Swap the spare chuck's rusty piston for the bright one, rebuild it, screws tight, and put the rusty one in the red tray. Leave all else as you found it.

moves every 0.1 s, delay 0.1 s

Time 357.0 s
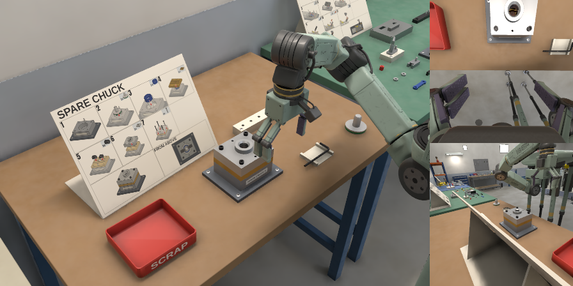C539 R539667451500600500575500567120e586647517

hold
B499502500
B496507500
B492513500
B488520500
B484527499
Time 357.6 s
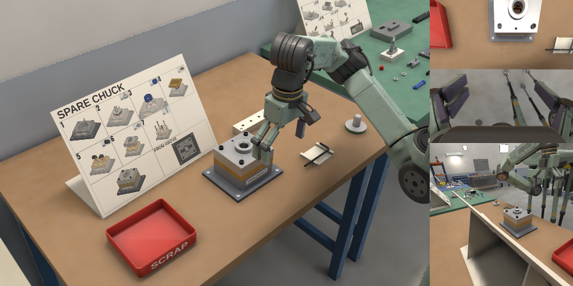C539 R538667447500600500575500566120e585647514

B481531499
B478535499
B477538500
B477540500
B476541499
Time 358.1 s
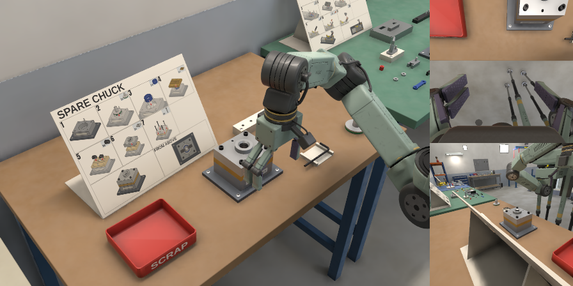C539 R531667427500600500575500566120e579647495

B476540499
B477537500
B479535500
B481532499
B484527499
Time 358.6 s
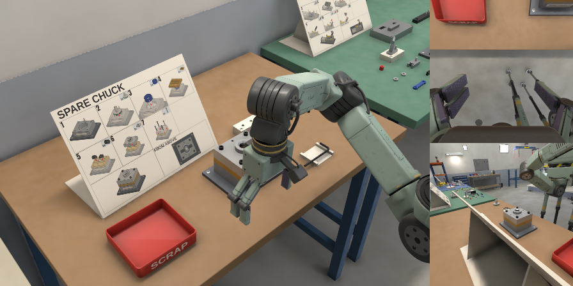C539 R524667404500600500575500566120e572647471

B487521500
B491515500
B495508500
hold
hold
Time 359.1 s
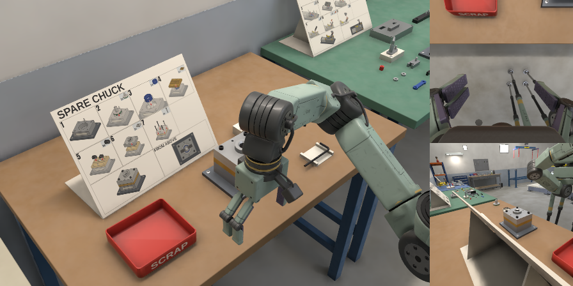C539 R521667394500600500575500566120e568647460

hold
hold
hold
R500501509500518500460
R499503519500537500460
R499504524500545500460
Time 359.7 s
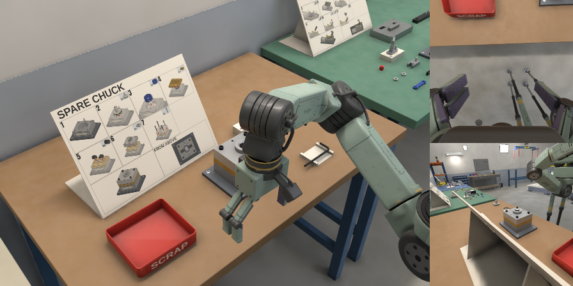C539 R521668396500600500582500558120e570646461

R499504525500548500460
R499503524500548500460e521495507
R498503525500549500460e516500508
R498504525500547500460e512504509
R499504525500548500460e515501507
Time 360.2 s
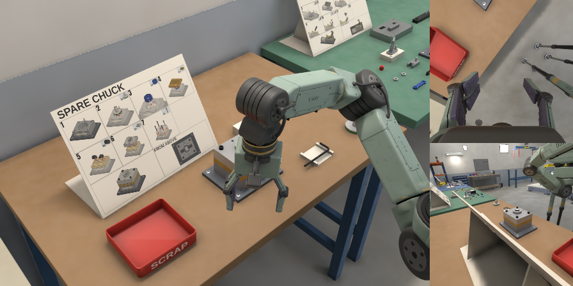C539 R520670409500600500596500473081e583642465

R499503524500549500460e513503507
R499503524500549500461e514500505
R498504524500548500500e512502506
R499504525501549500500e513501505
R499503525501548500500e510503505
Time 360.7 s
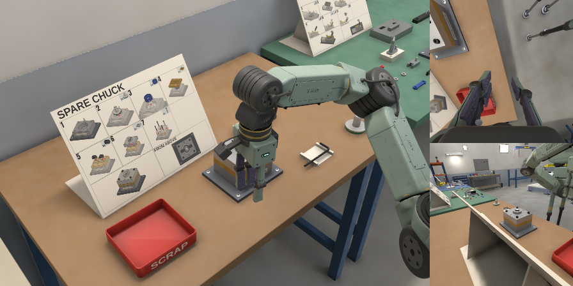C539 R520672423500600499537499407036e591643469

R499503524501548500500e513498502
R498504524500548500500e511500503
R498504525500549500500e511499502
R498504525500549500500e508504504
R499503525501549500500e509501503
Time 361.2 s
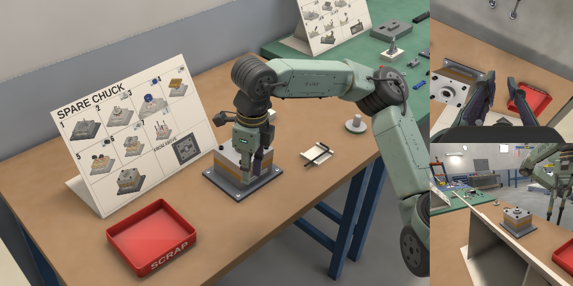C539 R519674436500600499450500414024e597643470

R499503524501548500500e506504504
R499504524500548500500e507501502
R498505525500549500500e507503503
R499505526501548500500e506503503
R499508528501545500500e508499501
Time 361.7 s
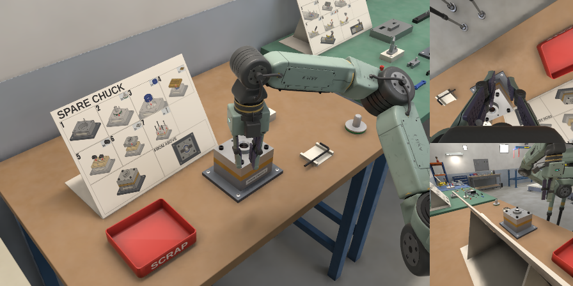C539 R518676450500600500401500489024e600644472

R498512531500544500500e507503503
R498514529500535500500e504512507
R498516526500525500500e503512507
R499517522501515500500e504508505
R500515518501508500500
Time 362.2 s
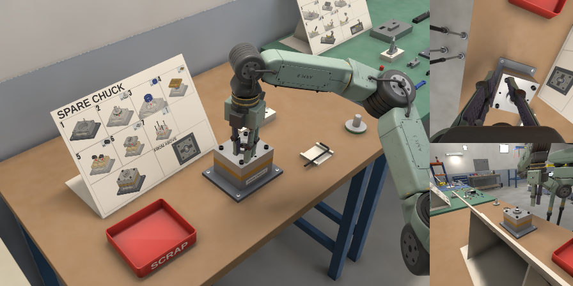C539 R517682465500600499417501555024e603648475

R500509511
R500503504500501501500
hold
hold
R499503499500505500500
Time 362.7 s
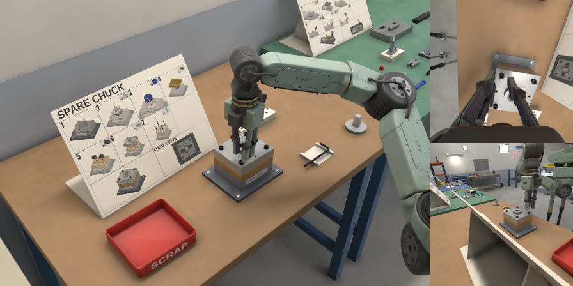C539 R517687470500600500421500562024e604650476

R499506499500511499500
R499508500500514499500
R499509500500513500500
R499511500500510500500
R500511500500506500500
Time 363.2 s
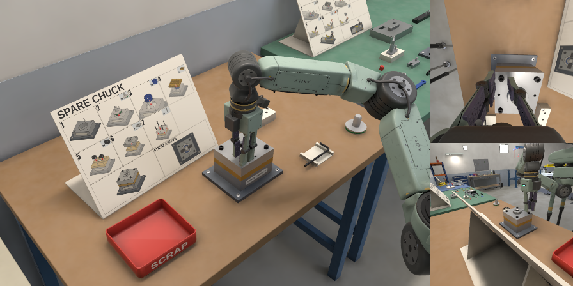C539 R517690470500600500434500575024e604649476

R500507500500503500500
hold
hold
R500500500500500500476
hold
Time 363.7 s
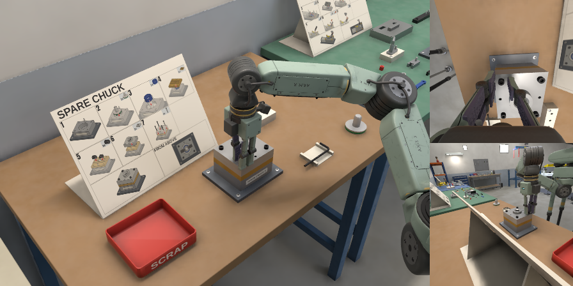C539 R517693470500600500438500579024e605650476

hold
hold
hold
hold
hold
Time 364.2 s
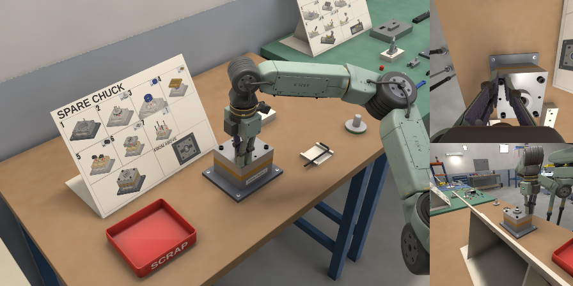C539 R517693470500600500438500579011e605650476

hold
R500500499500496500500
R500500499500475501500
R500500500500453501500
R500500500500442500500e495521509
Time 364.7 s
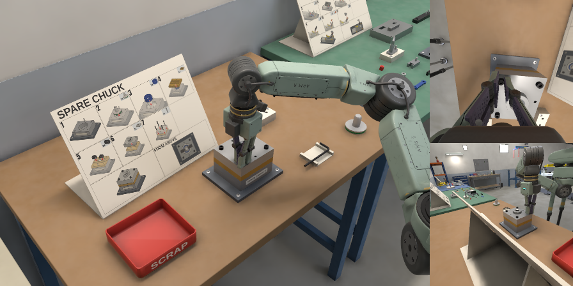C539 R517693470500600500421500561010e605651476

R500500500500440500500
R500500500500440500500
R500500500500440500500e498509503
R500500500500440500500e500503501
R500500500500441501500e501502501
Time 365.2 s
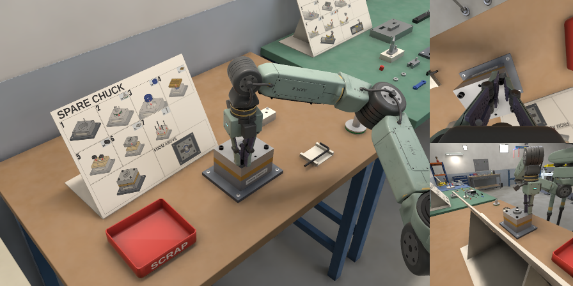C539 R517693470500600500411500455010e602660480

R500500500500441500500e502499500
R500500500500441500500
R499500500500439500500e501498499
R499500500500439500500
R499500500500440500500e501498499
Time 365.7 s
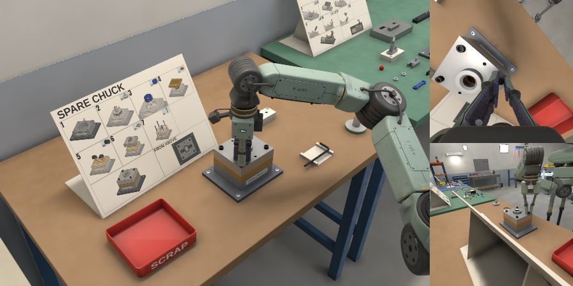C539 R517693470500600500501500400010e602660480

R499500500500441500500e501499500
R499500500500440500500e501499500
R499500500500440500500e501499500
R499500500500440500500e500503501
R499500500500440500500e501500500
